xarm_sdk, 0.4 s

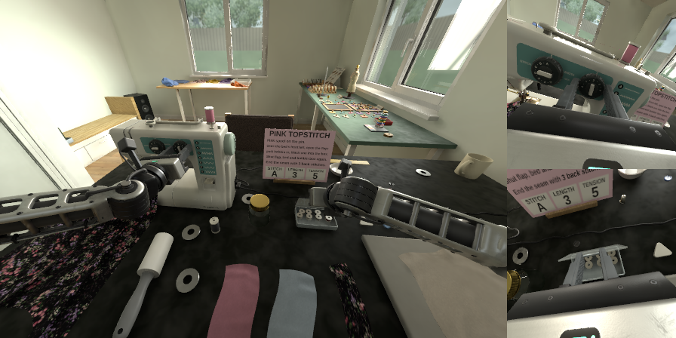R 531 -163 97, 68 0 -73, 0 -100 0, 29. L 551 273 241, 100 -1 0, -1 -99 14, 46. Base. Head 6 34. Camera 128 9 478, 82 8 -57, 10 -99 0
right.set_servo_cartesian([530.8, -163.0, 97.4, 179.6, -43.1, 0.5])
right.set_gripper_position(222)
left.set_servo_cartesian([550.9, 272.6, 241.4, 90.2, -81.7, 89.5])
left.set_gripper_position(359)
base.move(0.0, 0.0, 0.0)
head.move(5.7, 34.4)

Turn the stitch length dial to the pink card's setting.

right.set_servo_cartesian([498.7, -163.2, 68.5, 179.9, -45.2, 0.4])
right.set_gripper_position(146)
left.set_servo_cartesian([551.7, 273.5, 241.4, 270.0, -59.1, -90.2])
left.set_gripper_position(283)
base.move(0.1, 0.0, 0.0)
head.move(5.7, 34.3)
